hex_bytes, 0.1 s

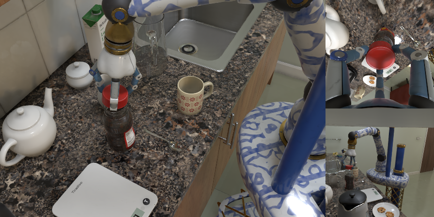R -132 600 597, -17 98 0, 87 16 -46, 57, tips 0 -35 145, 33 19 146, -32 19 146. Camera 796, -1 74 67, 100 2 0

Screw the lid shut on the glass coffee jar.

80381182D8147F5800B35800800800800800800800800800
